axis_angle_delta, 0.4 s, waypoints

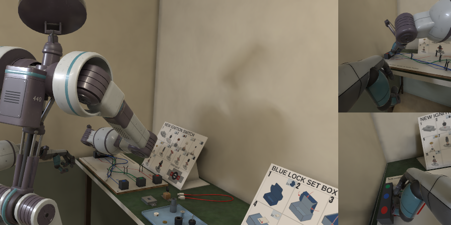R 747 216 838, 48 48 -73, 68 -73 -4, 0, tips 20 44 133, 27 71 137, 9 56 78. L 467 252 810, 27 -50 -83, -96 -10 -26, 10, tips 24 -37 134, 26 -79 135, 8 -54 93. Base. Camera -975 -980 1481, 90 41 -17, 42 -91 6

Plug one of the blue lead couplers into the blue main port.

right position: 0.1 0.1 -0.1; rotation: 0.36 0.92 -0.16 0.1; gripper: 0.6; thumb: 0.0 -0.5 0.0; index: -0.1 0.5 0.0; middle: 0.0 0.0 0.0
left position: 0.0 0.0 0.0; thumb: 0.0 -0.1 -0.1; index: 0.0 0.0 0.0; middle: 0.0 0.0 0.0
base: 0.0 0.0 0.0
